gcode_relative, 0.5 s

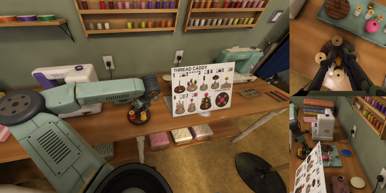R 628 -81 76, 39 15 -91, 37 -93 0, 26. Base. Camera 236 -20 537, 71 -18 -68, -25 -97 0

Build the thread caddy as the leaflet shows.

G91 G1 X0.0 Y0.0 Z0.0 A0.0 B0.0 C0.0 S41.7
